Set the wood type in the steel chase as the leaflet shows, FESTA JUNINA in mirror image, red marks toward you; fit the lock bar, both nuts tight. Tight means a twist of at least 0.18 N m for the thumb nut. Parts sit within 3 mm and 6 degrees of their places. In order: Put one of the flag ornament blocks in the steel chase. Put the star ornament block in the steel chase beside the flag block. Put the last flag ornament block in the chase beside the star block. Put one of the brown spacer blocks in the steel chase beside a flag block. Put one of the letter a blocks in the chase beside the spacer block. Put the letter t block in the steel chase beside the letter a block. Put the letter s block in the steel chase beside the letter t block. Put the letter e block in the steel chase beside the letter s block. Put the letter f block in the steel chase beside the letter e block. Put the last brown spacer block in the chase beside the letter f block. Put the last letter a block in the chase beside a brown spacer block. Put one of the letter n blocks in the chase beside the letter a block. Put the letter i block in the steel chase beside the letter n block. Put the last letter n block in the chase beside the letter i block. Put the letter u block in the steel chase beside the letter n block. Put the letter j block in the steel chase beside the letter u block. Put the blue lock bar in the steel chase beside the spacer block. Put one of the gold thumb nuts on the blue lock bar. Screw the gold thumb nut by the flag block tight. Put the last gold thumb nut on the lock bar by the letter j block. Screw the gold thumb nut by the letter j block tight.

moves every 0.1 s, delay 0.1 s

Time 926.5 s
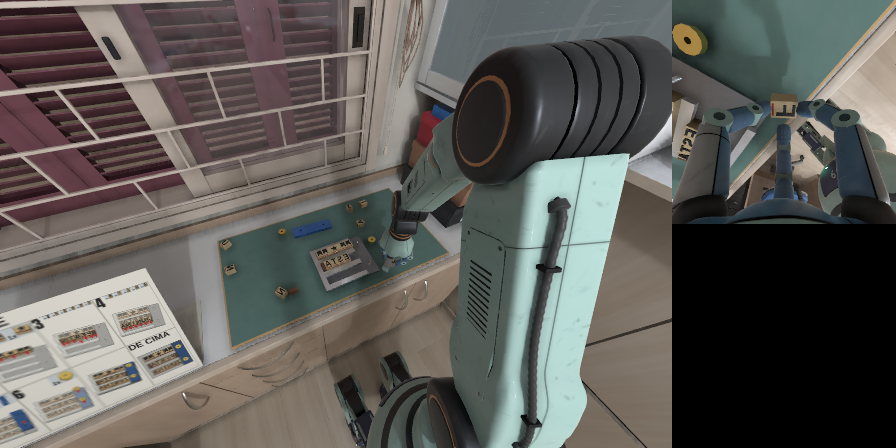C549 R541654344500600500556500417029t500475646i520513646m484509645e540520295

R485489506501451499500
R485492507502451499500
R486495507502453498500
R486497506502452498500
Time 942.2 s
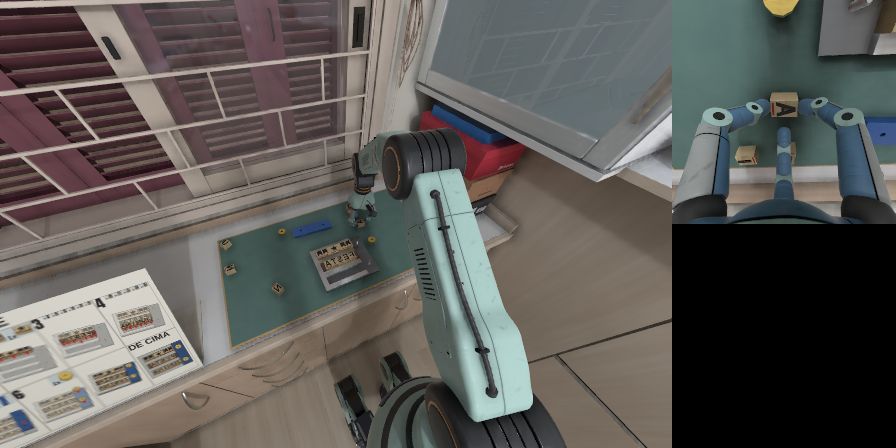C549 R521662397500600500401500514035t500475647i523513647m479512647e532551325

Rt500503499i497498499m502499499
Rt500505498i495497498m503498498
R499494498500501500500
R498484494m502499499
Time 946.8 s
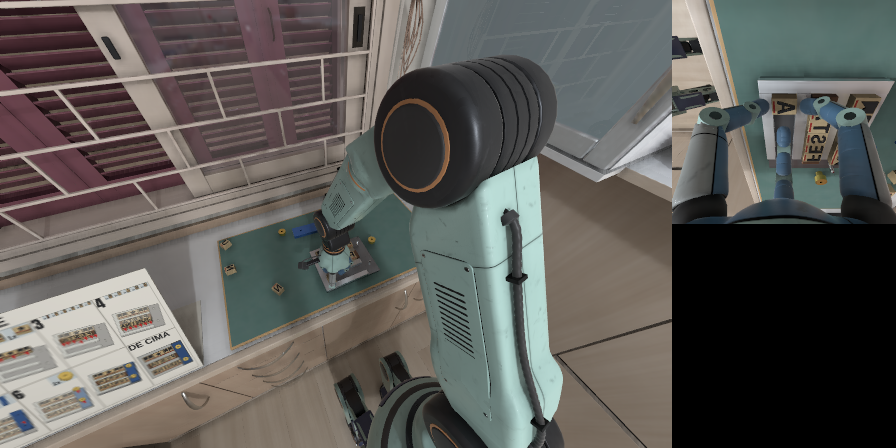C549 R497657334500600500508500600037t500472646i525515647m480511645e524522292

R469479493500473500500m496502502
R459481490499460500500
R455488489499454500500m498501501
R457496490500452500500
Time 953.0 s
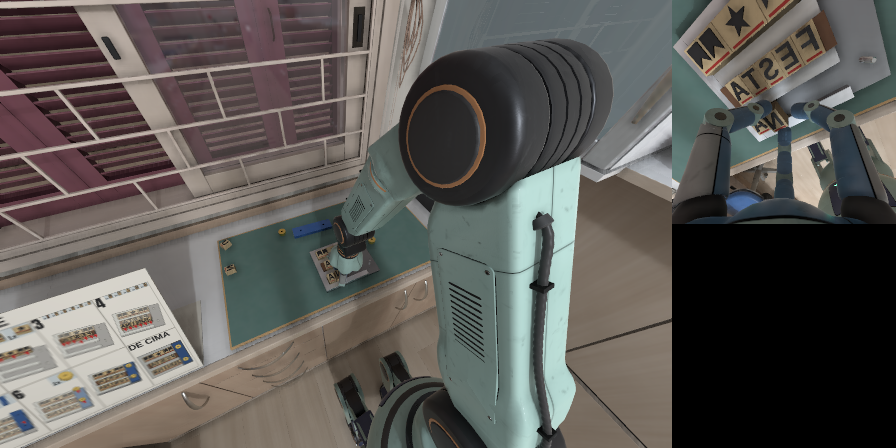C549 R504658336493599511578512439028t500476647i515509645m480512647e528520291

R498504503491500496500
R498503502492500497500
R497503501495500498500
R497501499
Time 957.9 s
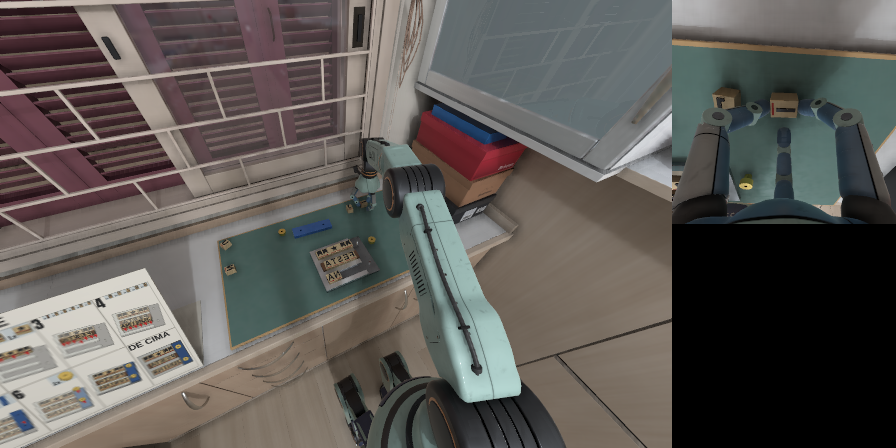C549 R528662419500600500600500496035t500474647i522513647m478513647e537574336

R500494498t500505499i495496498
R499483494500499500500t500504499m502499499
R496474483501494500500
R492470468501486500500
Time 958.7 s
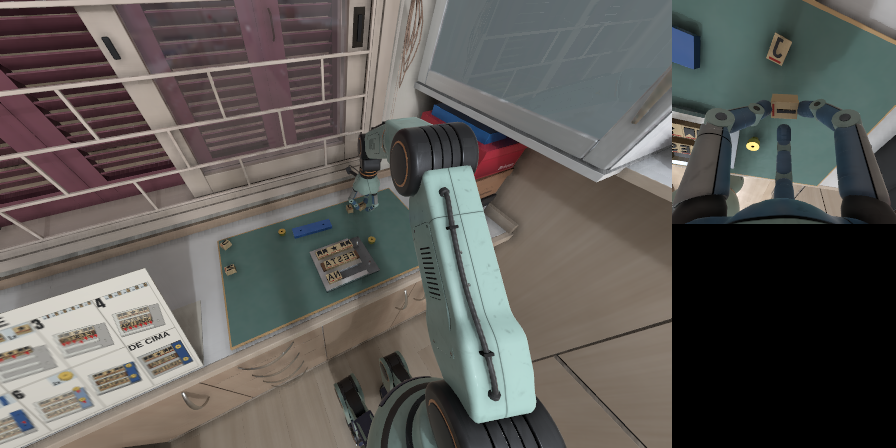C549 R524649400500600503596499528029t500476647i520513647m483510645e534545322

R485500437503460498500
R485500438503460498500
R485500437503460499500
R486501439503464499500i497495499
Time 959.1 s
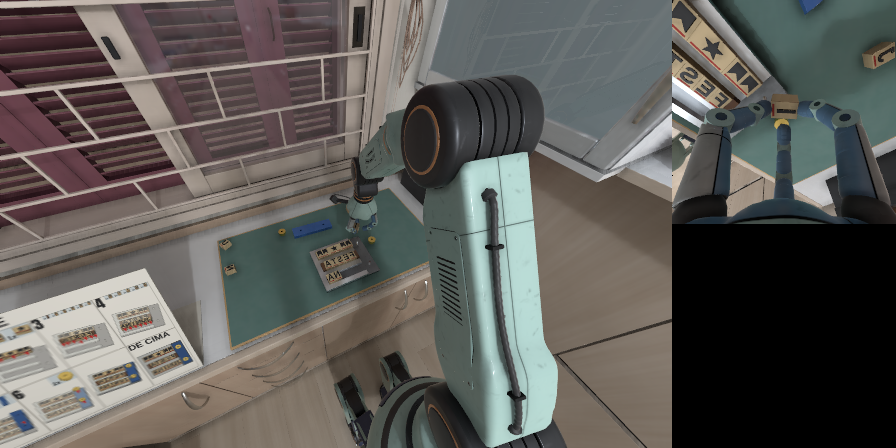C549 R518648375500600508569494572029t500476647i520513647m483510645e532527304

R487505442502469499500
R488510448501475499500
R491514461500483500500
R494517474500491500500
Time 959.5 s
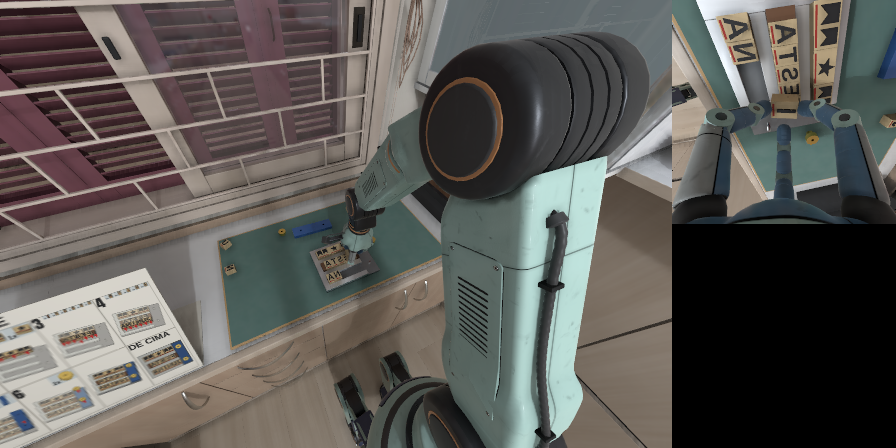C549 R512650347496599513520489597029t500476647i521513647m483510645e532518290

R496514485500496500500
hold
hold
hold
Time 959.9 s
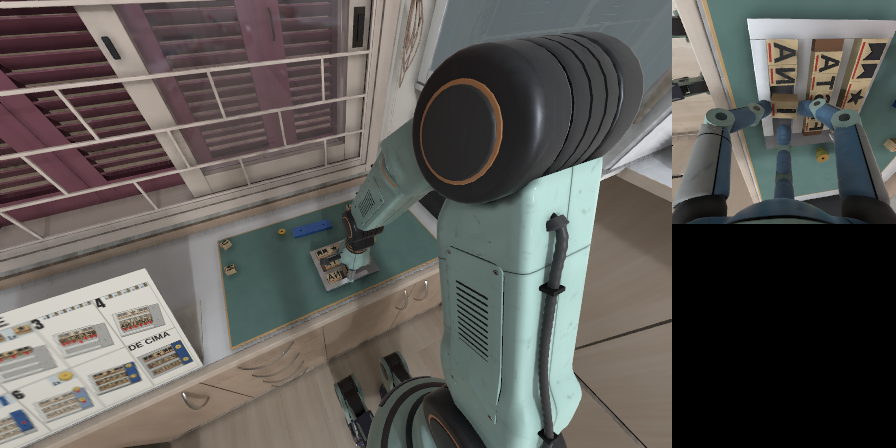C549 R510656339495599512510488599029t500476647i521513647m483510645e530519290

hold
R498504499500498500500
R496508497501496500500
R496507497502497500500
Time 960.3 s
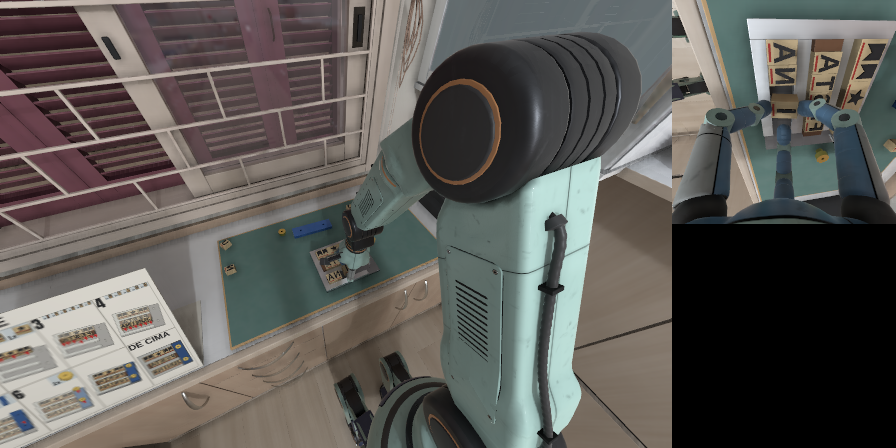C549 R510656339494599512510488599029t500476647i521513647m483510645e530519291

R498503498
R500503499499500500500
R500503500497500499500
R499504502494500498500
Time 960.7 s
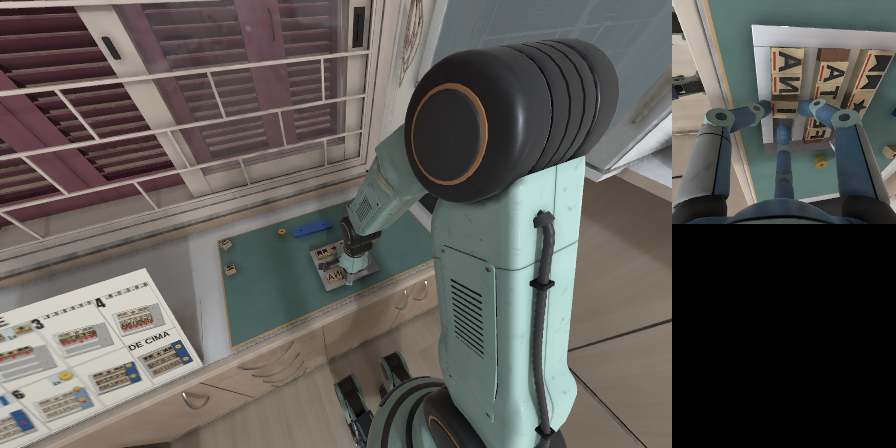C549 R509658338494599513507487599029t500476647i521513647m483510645e529520292

R498504503491500496500
R498503502492500496500i497494498
R497502501495500498500
R496502499
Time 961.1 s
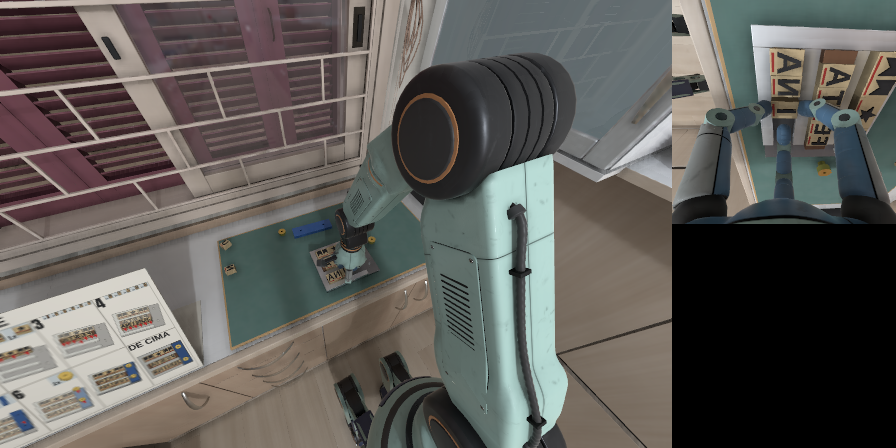C549 R508660339499600503506497600029t500477647i521513647m483510645e527523295

R496501498
hold
R499501500
hold
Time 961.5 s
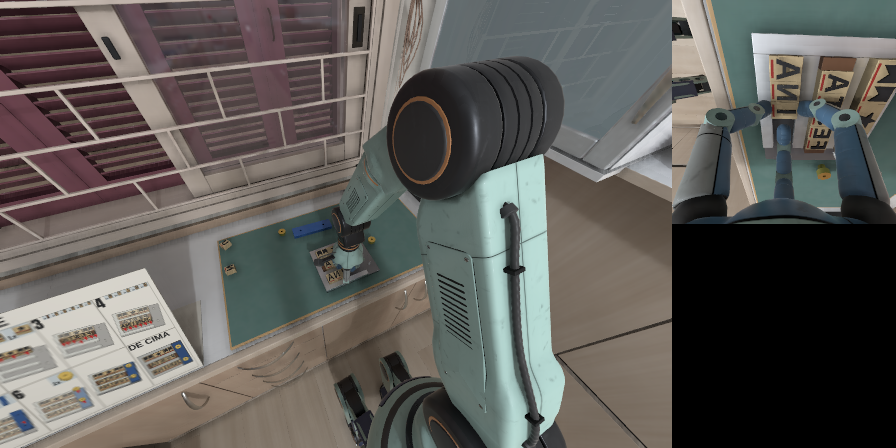C549 R507660338499600501506499600029t500477647i520513647m483510645e526523296

hold
R498501499t500502499i499497499
Rt500499500i500499500
Rt500497500i502501500m498501500
R500500499t500495500i504502500m496502500
R501494499t500494500i506502500m494504501
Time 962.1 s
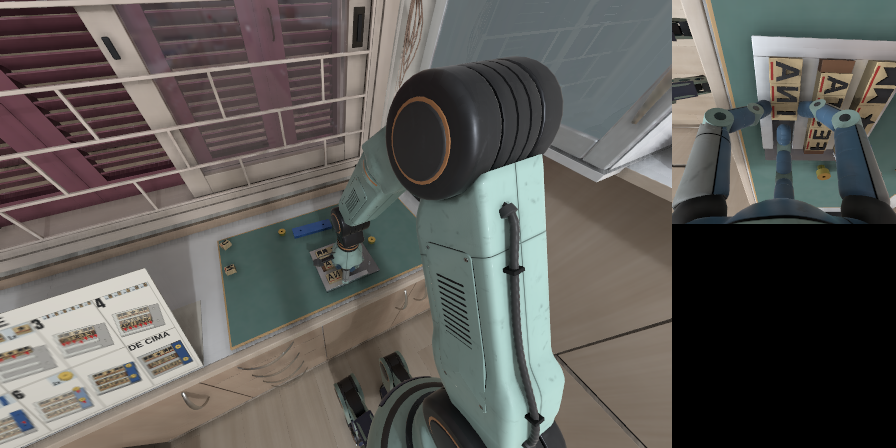C549 R506660338499600501506499600030t500475646i520514647m483510645e526523296

R500486500i507501500m494504501
R492480501500502500500t500498500i503500500m495503501
R481477501500506500500
R465478501500512500500t500501500
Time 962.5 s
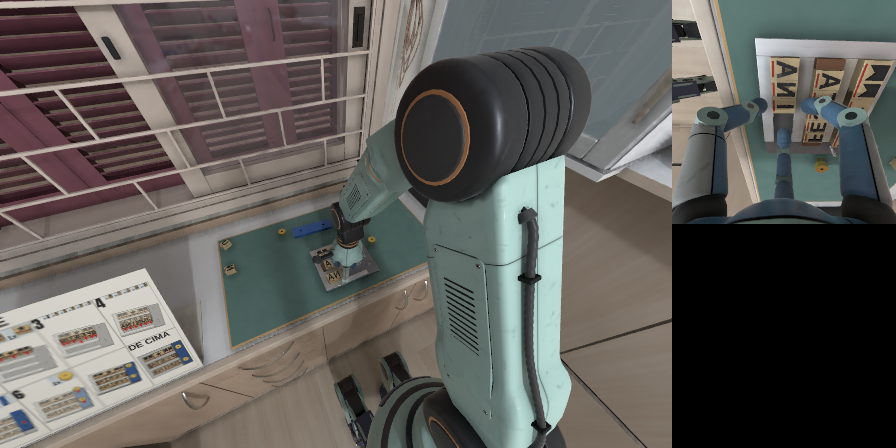C549 R505655338499600501508499600042t500470646i526515647m477514646e527521293

R453481501500518500500
R446488501499524500500
R441495501499529501500
R439499501499532501500
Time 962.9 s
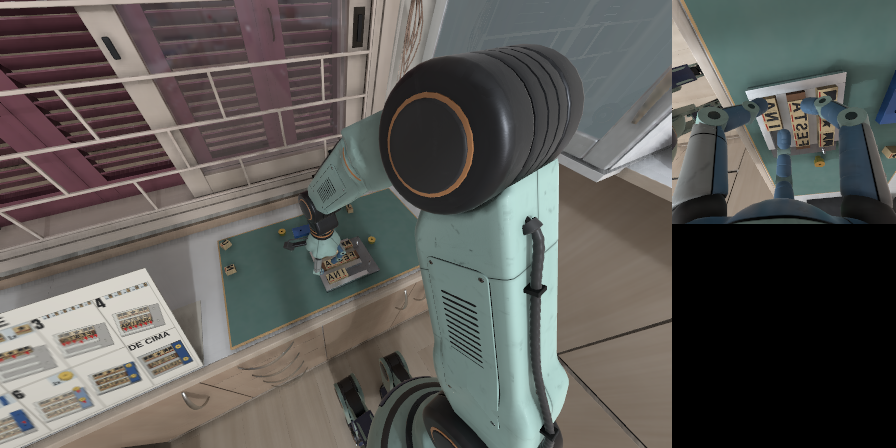C549 R487647338500600501533499594043t500471646i526515647m475514646e522521290

R439500501500533501500
R439500501500534501500
R439500501500535501500
R439501501500535501500
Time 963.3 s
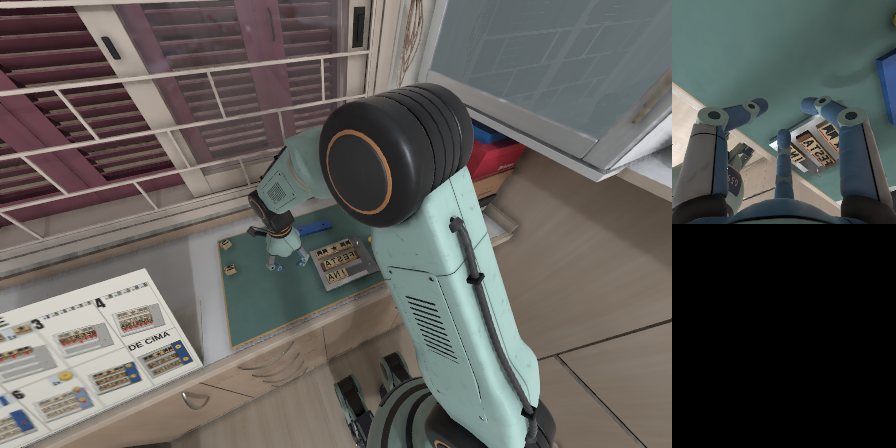C549 R460646339500600500574499568043t500471646i526515647m475514646e510528293

R441501501500533501500
R441501501500531501500
R442504501500528501500
R448510501500523501500
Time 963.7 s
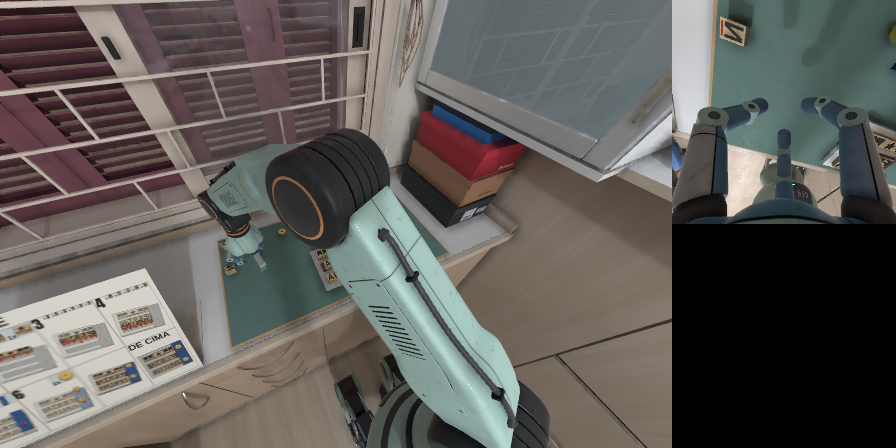C549 R434646339501600500597499524043t500471646i526515647m475514646e495540295

R457515501500518501500
R469517501500512501500
R479516501500507501500
R489509500
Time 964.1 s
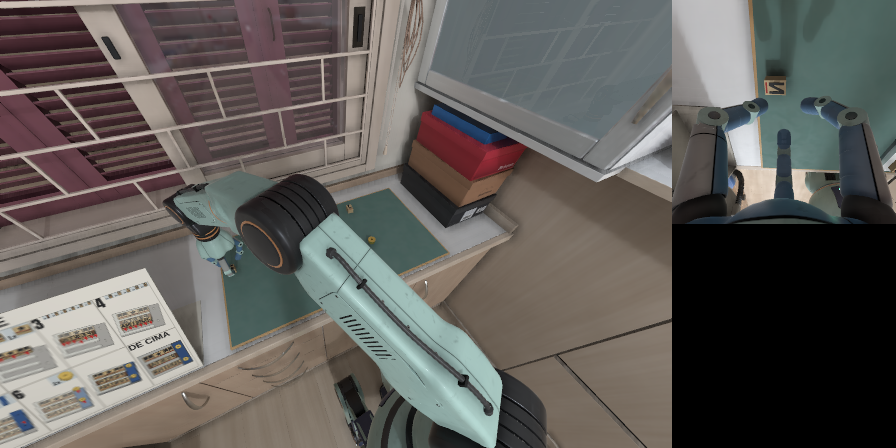C549 R415652339501600499600499496043t500471646i526515647m475514646e483556297

hold
hold
hold
R501509501500499500500t500498500i501501500m497501500
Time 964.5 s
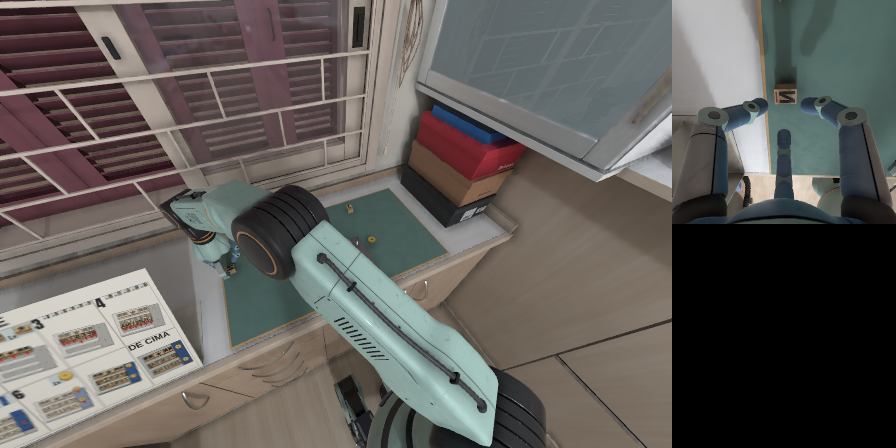C549 R412654339500600499600500493043t500471646i526515647m475514646e481559297

R502517501500498500500
R501518501
R500513500
R500508500
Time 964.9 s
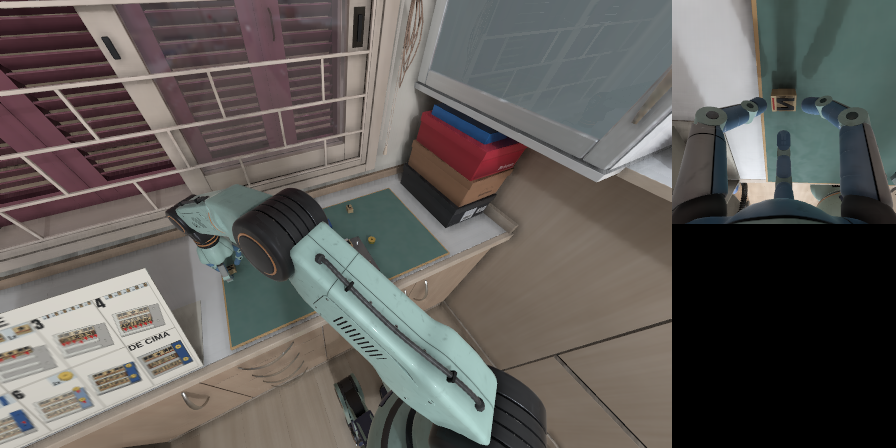C549 R412660339500600499600500495046t500469646i527516647m473515646e480561298

hold
R500501500
hold
hold
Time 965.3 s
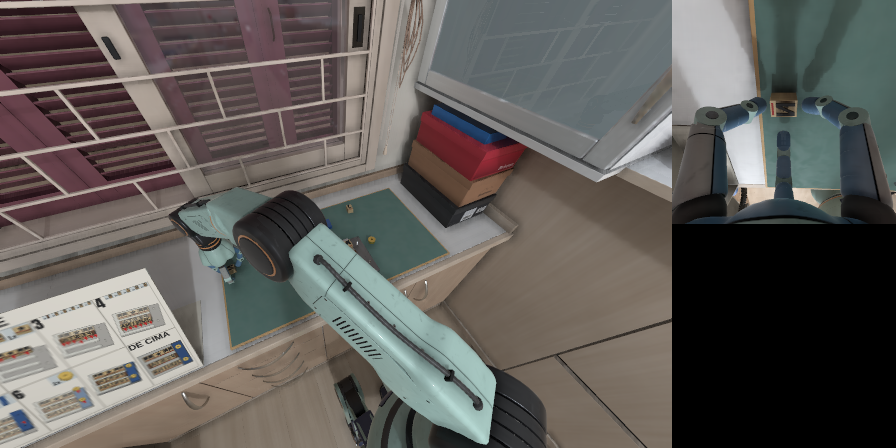C549 R412662339500600500600500495047t500469646i527516647m472515646e480562298

hold
Rt500511500i490494500m510495500
hold
Rt500503500i498499499m502499500
Rt500502499i496497498m502499499
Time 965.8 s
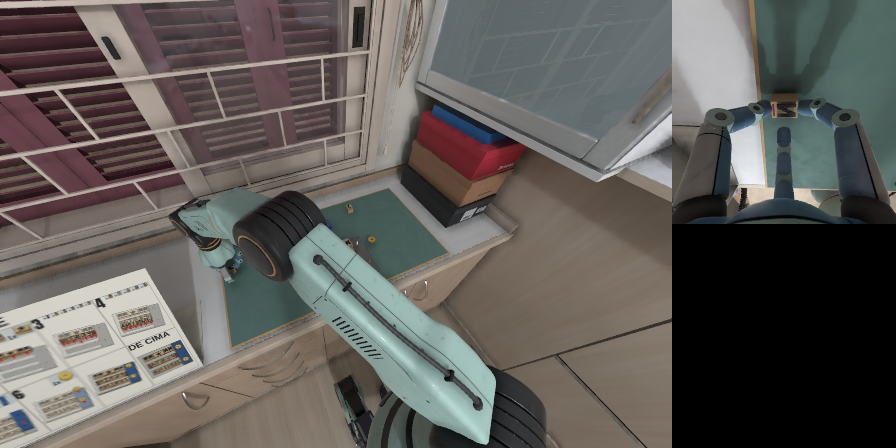C549 R412662339500600500600500495032t500476647i521513648m480512646e480563298

R502494500500499500500
R506484500t500505499i495495499m504497499
R516475500501496500500m504498499
R529470500501490500500
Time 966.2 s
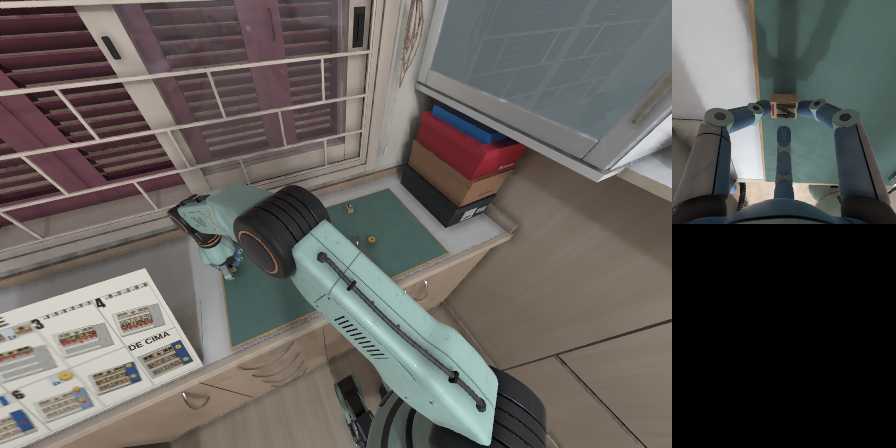C549 R414658339500600500600500497031t500476647i520513647m481511645e481560298

R543473501501484499500
R553482501501479499500i496495498
R559491501502475499500
R561497501502473498500
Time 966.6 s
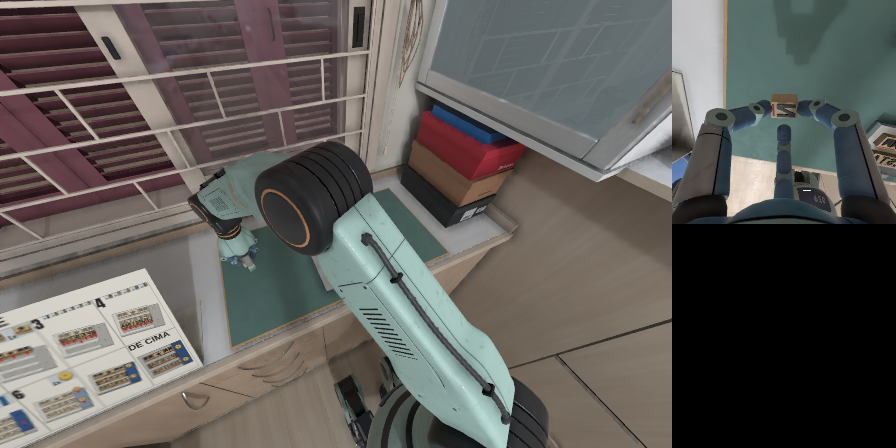C549 R434648340499600502597500523029t500476647i520513647m483510645e493542296

R561499501502471498500
R561500501503469498500
R561500500503469498500
R560500500503469498500
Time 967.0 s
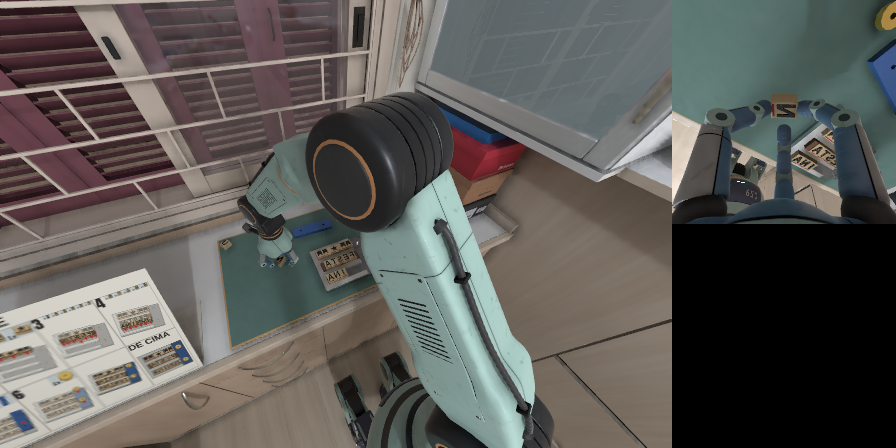C549 R461648340499600506577497563029t500476647i520513647m483510645e508529293

R560500501503470498500
R561500501503470499500
R560501501503472499500
R560502501503475498500
